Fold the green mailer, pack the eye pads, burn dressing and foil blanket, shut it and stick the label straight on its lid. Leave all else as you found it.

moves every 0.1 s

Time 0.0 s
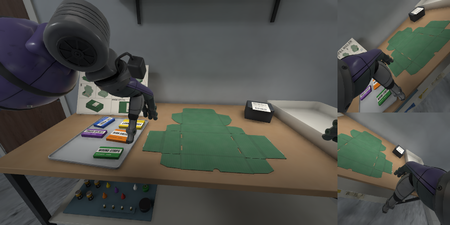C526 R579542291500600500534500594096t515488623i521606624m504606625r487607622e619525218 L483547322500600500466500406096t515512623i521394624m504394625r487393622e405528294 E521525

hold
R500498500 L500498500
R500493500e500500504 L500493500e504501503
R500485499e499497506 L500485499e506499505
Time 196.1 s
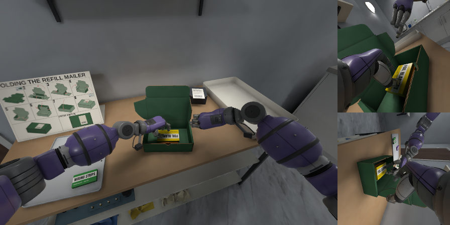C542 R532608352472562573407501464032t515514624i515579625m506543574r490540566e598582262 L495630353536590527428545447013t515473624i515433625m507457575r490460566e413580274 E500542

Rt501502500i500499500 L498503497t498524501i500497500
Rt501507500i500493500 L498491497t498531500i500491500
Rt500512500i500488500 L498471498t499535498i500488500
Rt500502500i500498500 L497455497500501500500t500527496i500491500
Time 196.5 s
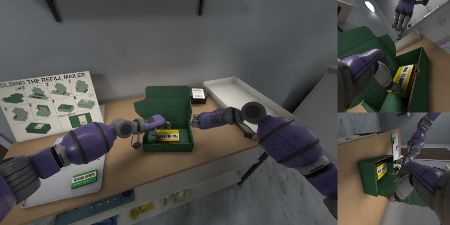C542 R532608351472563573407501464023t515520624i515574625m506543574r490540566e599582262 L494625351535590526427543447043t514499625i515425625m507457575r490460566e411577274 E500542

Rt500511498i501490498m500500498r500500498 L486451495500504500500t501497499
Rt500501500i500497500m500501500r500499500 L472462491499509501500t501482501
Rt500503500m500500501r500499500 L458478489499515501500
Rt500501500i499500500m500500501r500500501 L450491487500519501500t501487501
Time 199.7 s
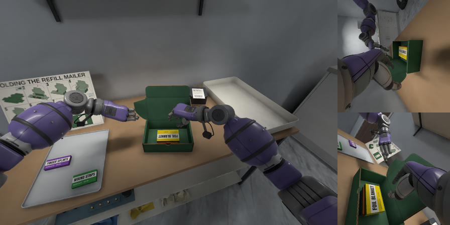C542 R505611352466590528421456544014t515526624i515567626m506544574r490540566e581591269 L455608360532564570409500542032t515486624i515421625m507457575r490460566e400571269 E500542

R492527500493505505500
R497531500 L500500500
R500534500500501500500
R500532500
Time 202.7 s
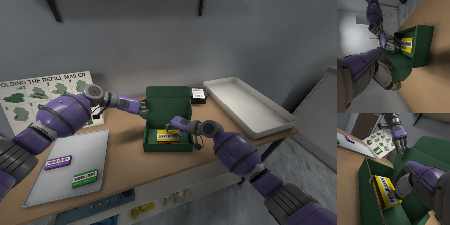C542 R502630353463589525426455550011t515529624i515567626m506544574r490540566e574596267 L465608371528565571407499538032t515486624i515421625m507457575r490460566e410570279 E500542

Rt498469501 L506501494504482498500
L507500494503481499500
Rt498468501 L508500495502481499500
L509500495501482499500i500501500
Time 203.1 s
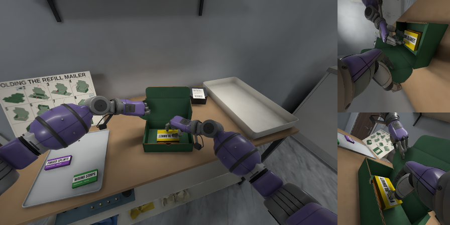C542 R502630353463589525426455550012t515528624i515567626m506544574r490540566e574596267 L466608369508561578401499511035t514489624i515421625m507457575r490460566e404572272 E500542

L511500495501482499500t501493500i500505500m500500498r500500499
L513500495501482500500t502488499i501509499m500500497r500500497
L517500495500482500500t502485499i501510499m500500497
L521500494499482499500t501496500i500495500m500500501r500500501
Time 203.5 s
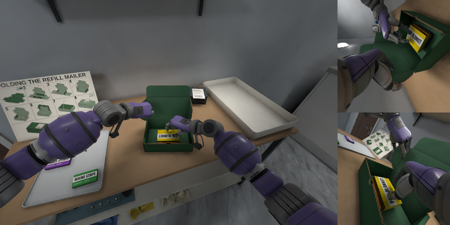C542 R502630353463589525426455550015t515525625i515567626m506544574r490540566e575596267 L470608367489561579401500486028t515487624i516430625m507457572r490460564e406576270 E500542

L522500494i499491501e519520499
Rt499473500 L521501494500502500500
L516501495501514501500
Rt499473500 L512502496501519501500
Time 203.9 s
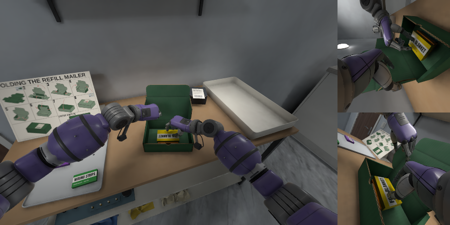C542 R502630353463589525426455550015t515525625i515567626m506544574r490540566e574596267 L478608363489561579401500486034t515488624i515421626m507457574r490460566e409579271 E500542

Rt499474500 L511501497500519500500t501496500
Rt499475500 L511501499499519500500
L510501502498519500500t501494500
Rt499476500 L511501505498519500500
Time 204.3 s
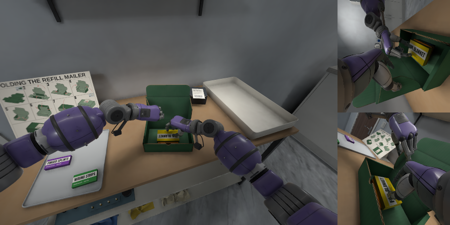C542 R502630353463589525426455550014t515526624i515567626m506544574r490540566e574596267 L484608362513561578401500516033t515487624i515421626m507457574r490460566e405569276 E500542

L513501511498519501500
L516500519498518501500t500495500
Rt499477501 L517499524498515500500
L516499525498509499500
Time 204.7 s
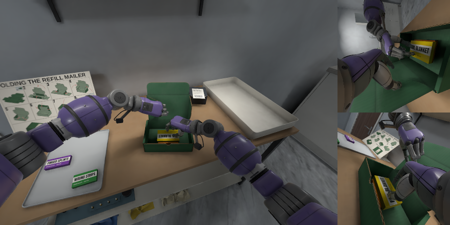C542 R502630353463590525426455550014t515526623i515567626m506544574r490540566e574596267 L490608369529563572407500537030t517483625i515421626m507457574r490460566e414569283 E500542

L511500520t498497500
Rt499478502 Lt497499500
L498501497t497500500
L491501481t496502500e477498488
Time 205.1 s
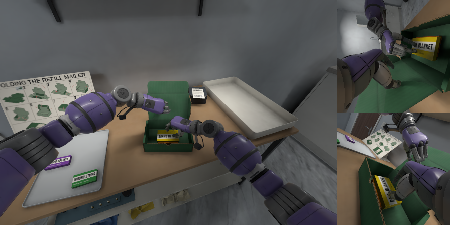C542 R502630353463589525426455550014t515526623i515567626m506544574r490540566e574596267 L491608370530563571408501538027t516481624i515421626m507457574r490460566e419569286 E500542

L483502470
Rt499479503 L476501467t498504500
L469502470500499500500t499504500
L462501476500497500500t499504500
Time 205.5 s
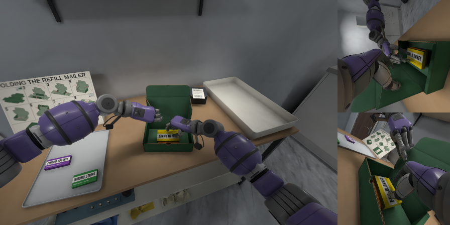C542 R502630353463589525426455550013t515527624i515567626m506544574r490540566e574596267 L481608358529563572407500537031t513485624i515421626m507457574r490460566e405568276 E500542

Rt499479502 L458502481500496500500t501502500
L455502483500496500500
L466501487500497500500e478492477
L482501494e489494488
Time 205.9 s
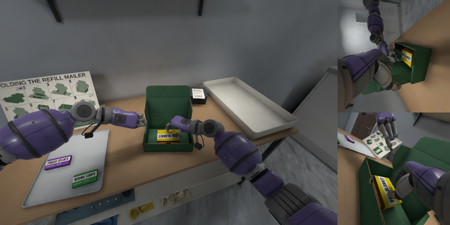C542 R503630353463590525426455550013t515527624i515567626m506544574r490540566e575596267 L465608351525562574405500532033t514486624i515421626m507457574r490460566e393566265 E500542

L496501500500500500500e498498498
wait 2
Rt498479501
hold
L500502501
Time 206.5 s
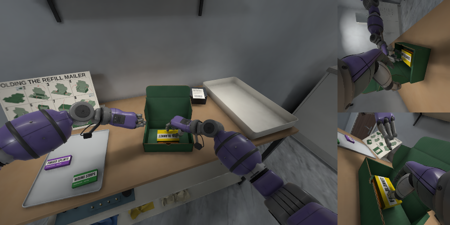C542 R502630353463590525426455550013t515527624i515567626m506544574r490540566e574596267 L465608351525562574405500532033t514486624i515421626m507457574r490460566e392565264 E500542

hold
hold
hold
R502504498t499472501i500506500 Lt501494500i500506500
R502493498t499471500 Lt501488500i500511500
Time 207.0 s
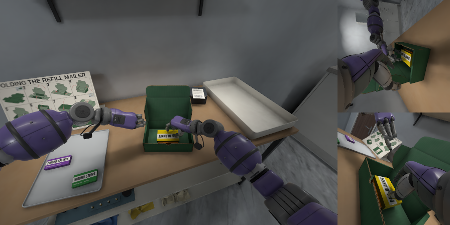C542 R503630353463590525426456550014t515526624i515568626m506544574r490540566e575596267 L465608351525562574405500532031t514485624i515422626m507457574r490460566e393565264 E500542

R502472498t499471500 Lt501495500i501504500
R502455498500501500500 Lt501486497i501513497m500500498r500500498
R502445496500506501500t500506500 Lt500498500i500504500m499500500r501500500
R502453492499512500500t501519501 L500502499499499499500t499498500r500500501
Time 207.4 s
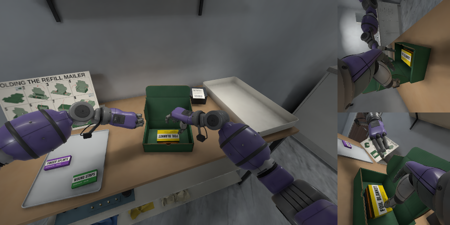C542 R503614352464590526427456553043t514500624i515573626m506544574r490540566e579593267 L465608351525562574405500532012t516472623i516434624m506457573r490460565e392565263 E500542

R502465488499516500500t501520500 L499504498493497497500t500499500i500502500m500500501r500500501
R502473487499519499500 L498504496488494495500t501485496i502515495m500500498r500499498
R502480487499520500500t500506499 L497504496485492494500t500499500i500503499m500500501r500500499
R502479488500520500500 L497504496484492494500t500494499i500506499m500500499r500500499
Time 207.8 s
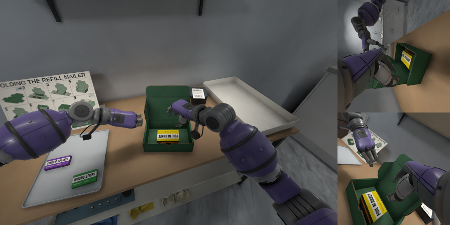C542 R504602348471590532440457568024t515519625i515573626m506544574r490540566e577596263 L464609349524569568404508526003t516467622i517441623m506457573r490459565e392565263 E500542

R502479491500520499500 L496504496484492494500t499508502i498491503m500500502r500501502
R500478495499520499500 L497504495485492493500i499493502r500500501
R497475501499521500500 L496505496484491493500r500500501
R493471509499520500500 L496505496484492494500
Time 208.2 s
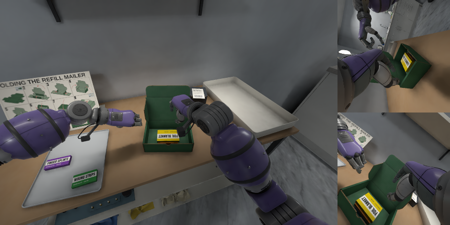C542 R505591345483590539465457583022t515521624i515573626m506544574r490540566e567600263 L463611347524582552403523509013t515473624i515434625m506457574r490460566e392564264 E500542

R487466521499519499500e469481539 L497505496484492494500
R482463532499518499500e479464554 L497505496484492493500
R481462538500517499500e484453556 L497506496485492493500
R482466540500516499500e484449550 L497507496485492494500
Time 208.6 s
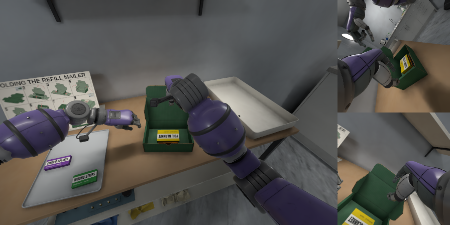C542 R500578355492591541486458590022t515521624i515573626m506544574r490540566e556588282 L461613345527588538405532494014t515474624i515433626m506457574r490460566e392564264 E500542

R488478546500511499500e491451539 L498508495485492494500
R494492550500506500500e492463526 L499510496484492493500
R499501535e495482512 L502514496485492494500
L505517497486493495500
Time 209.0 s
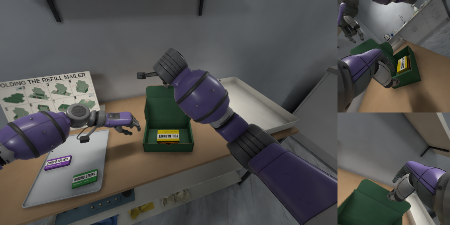C542 R496570374499591541499459591022t515521624i515573626m506544574r490540566e552572293 L461617342533592519411537473014t515474624i515433626m506457574r490460566e393565264 E500542

L510522497491496496500e508508506
R500501499501500500500 L513525498e510510506
L509521500500499500500e509510503
L503515500
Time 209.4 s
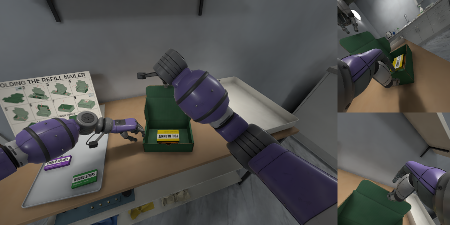C542 R496570374499591542498458591022t515521624i515573626m506544574r490540566e552573293 L465625341536593513414538467014t515474624i515433626m506457574r490460566e397569266 E500542

L499512499
L498514498
L498514499
Li500503499
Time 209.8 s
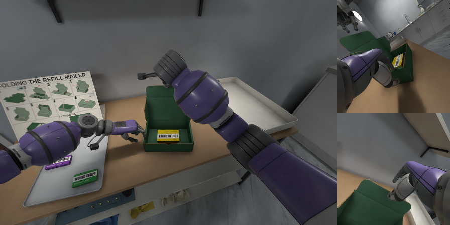C542 R496571375499591542498458591022t515521624i515573626m506544574r490540566e552573294 L465628342537592515414540467016t515474624i515429626m506457574r490460566e398571267 E500542

L500512500i500505499
Li500506499
Li500507500
Li500507500
R500499503 Li500508500
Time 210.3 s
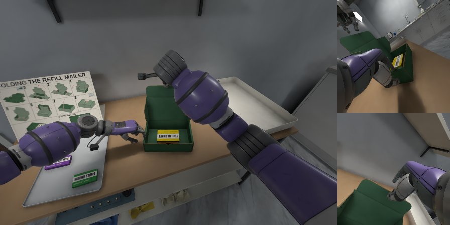C542 R496571375499591542498458591022t515521624i515573626m506544574r490540566e552573294 L465628342537592515415540467016t515474624i515429625m506457574r490460566e398571266 E500542

R500499503 Li500509499
hold
L499512500498500503500i501509499
Li501510499
R499500502
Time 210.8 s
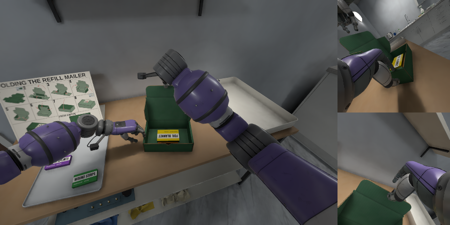C542 R496570375499591542498458591022t515521624i515573626m506544574r490540566e552573294 L465628342538592515415540467015t515474624i515430626m506457574r490460566e398571266 E500542

R499505502t500504500i500495500 Li501511499
R500515502 Li501511498
R500523502 Li501511498
R500525502i500497499 Li501512498
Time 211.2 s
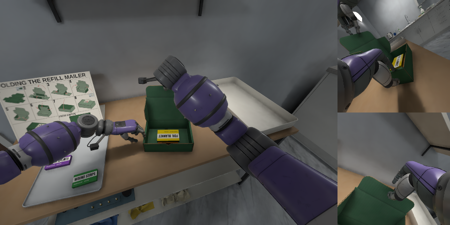C542 R496576375499591542498458591017t515524624i515568626m506543574r490540566e552575293 L465628342538591515415540467015t515474624i515431626m506457574r490460566e398571266 E500542

R499519501t501507499i501491498m500500499r500500499 Li501512498
R499510501t500499500i500499500m500500501r500500501
R499504501499500500500t500504499i500496499m500500499r500500499 Li501512497
Rt500498501i499505501m500500501r500500501 Li502512497
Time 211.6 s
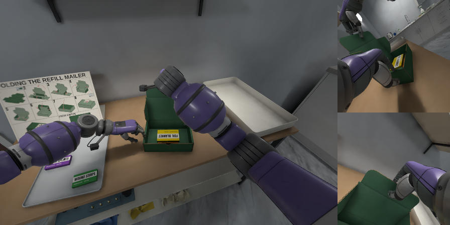C542 R496581375499591542498458591012t515526624i516564625m506543574r490540566e553578291 L465628342538591515415540467015t515474624i514431626m506457574r490460566e398571266 E500542

hold
Rt500499501i500502501 Li502512497
Rt500505500i500496500
Rt500506500
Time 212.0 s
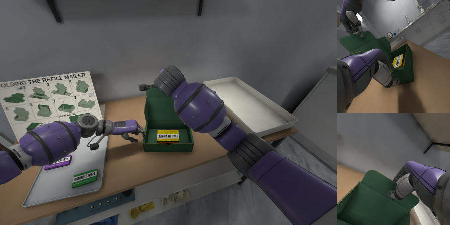C542 R496581375499591542498458591013t515527625i516566626m506543575r490540566e552577291 L465628342538592515415540467014t515474624i515432625m506457574r490460566e398571266 E500542

Rt500506500i500495500
Rt499505500i500495500
Rt499505500i500495500
Rt500505500i501495500 Li501513497
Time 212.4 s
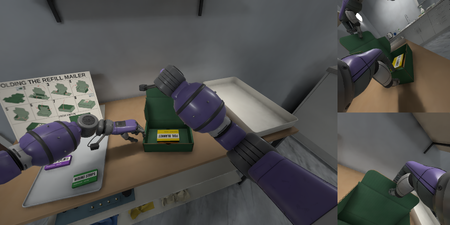C542 R496581375499591542498458591002t515534625i516560626m506543575r490540566e552577291 L465628342538592515415540467014t515474624i515432625m506457574r490460566e398571266 E500542

Rt500505500i500495500
Rt500505500i500495500
Rt500506500i500495500
Rt501503499i501497499 Li502513497
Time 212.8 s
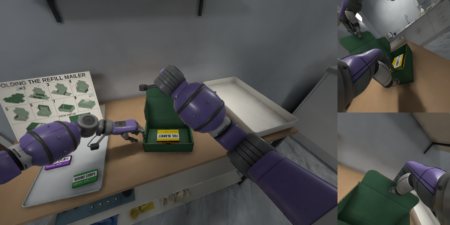C542 R496580375499591542498458591000t515537625i516556626m506543575r490540566e552577291 L465628342537592515415540467014t515474624i515432625m506457574r490460566e398571266 E500542

R500501502t501511496i502489496m500500498r500500498
Rt502518492i503482492m500500497r500500497
Rt502522491i503481491m500500497
Rm500500497r500500497
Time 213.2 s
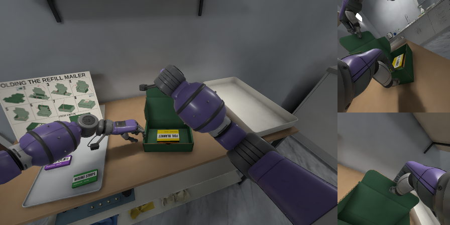C542 R496581375499591541498459591000t515539624i517552625m506544572r490541564e552577291 L465628342538592515415540467014t515474624i515432625m506457574r490460566e398571266 E500542

Rm500500497r500500497
Ri500483492m500500497
Rm500500497r500500497
hold
Rm500500497r500501497
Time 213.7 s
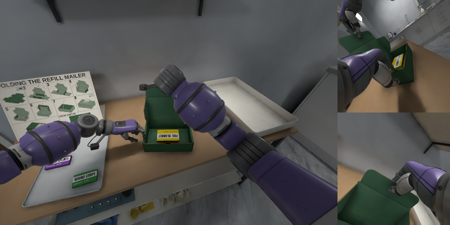C542 R496580375499591541499459591000t517539624i521552625m506544567r490541559e552577291 L465628342537592515415540467014t515474624i515433625m506457574r490460566e398571266 E500542

Li502513498
Rt501521492m500500497r500501498
R499501502501500500500
R499502500507500500500m500501498r500501498
R500504498514500500500
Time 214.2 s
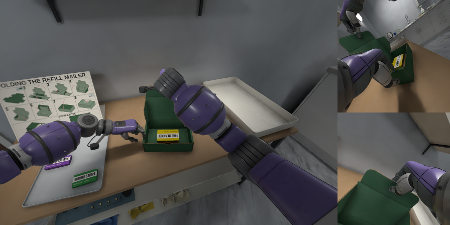C542 R496580375499588547499453588000t517539625i521553625m506544564r490542556e553578290 L465628342537592515415540467014t515474624i515433626m506457574r490460566e398571266 E500542

R500505496518500500500
R500506495519500500500e513518485
R499507493519500500500e512517485
R499508492519500499500t502520491i499481491r500501500 Li501513496
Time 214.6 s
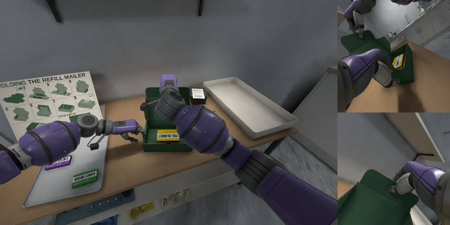C542 R496581373499575566500434575000t517539624i521554625m506545563r490543556e558585284 L465627342537592515415540467014t515474624i515433626m506457574r490460566e398571266 E500542

R499508492519500499500
R499509492520500500500
R499511492519500500500 Li502513497
R499514491519500500500
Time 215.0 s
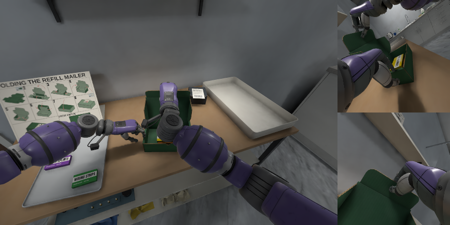C542 R496583368499553585500415553000t516540624i518554625m506545563r490543556e560592277 L465627342537592515415540467014t515474624i515433625m506457574r490460566e398571266 E500542

R500518490519500499500
R499523490518500499500
R499529493513500499500t504518493i502481492 Li502514497
R499533496508499500500t504515494e499505494
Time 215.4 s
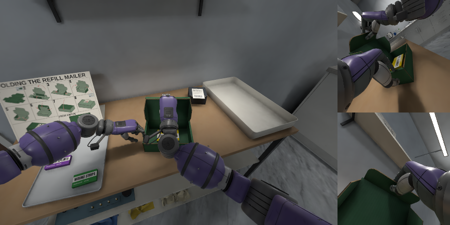C542 R496588365499534594500406534000t516544622i517556626m506545563r490543556e560597271 L465628342537592515415540467014t515474624i515432625m506457574r490460566e398571267 E500542

R499526499
R500515502
hold
hold
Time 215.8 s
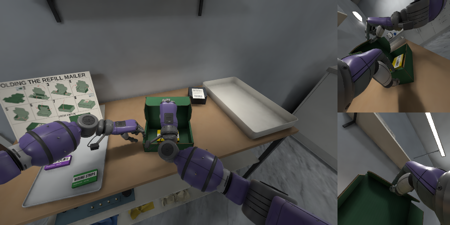C542 R496593364498530595500405530000t516542623i516555626m506545563r490543556e560598270 L465627342537592515415540467014t515474624i515432625m506457574r490460566e398571266 E500542

R500505497498501499500t503514495i503482493
R500505493497501499500t501506498i501492498
R500506494t500500499i500501500
R500508498497500500500t500499500i500501500
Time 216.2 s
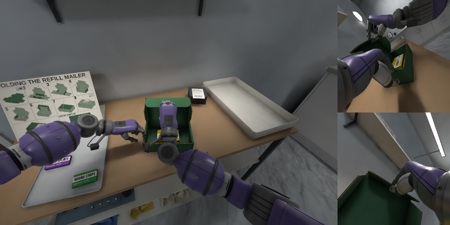C542 R496594361499532595500405532000t516541623i516559627m506545563r490543556e561599268 L465627342537592515415540467014t515474624i515432625m506457574r490460566e398571266 E500542

R500508501496500500500t500498500i500500499
R501507502t500497500i500499499 Li502515496
R501506501497500500500t500495500i500500498m500500501
R501507501t500489500i500505498m500499505r500498504
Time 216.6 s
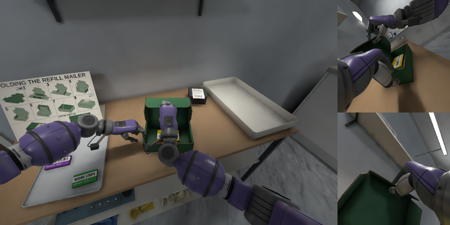C542 R496595360498535594500406535002t516538623i515564626m507545564r490543556e561599267 L466627342537592515415540467014t515474624i515433625m506457574r490460566e398571266 E500542

R501507501497500499500t500484501i500510498m500499504r500499505
R501507501497501499500t499481501i500516498m500499507r500499505 Li503515497
R501506500497501500500t499486501i500513498r500499506
R500506500i501508498m500500506
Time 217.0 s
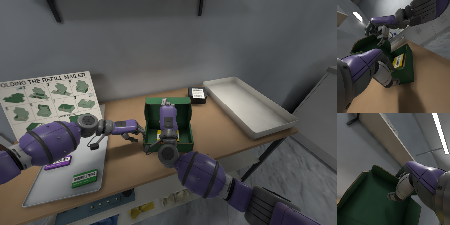C542 R496597360499537593500407537030t515518625i515584624m507543571r490541563e561600267 L465627342537592515415540467014t515474624i516433626m506457574r490460566e398571266 E500542

R501505500498500500500t500496500r500499504 L498513498
R500505500497500500500i500497501r500499502
R500504500497500500500i499494502
R500505502497500500500i499492502
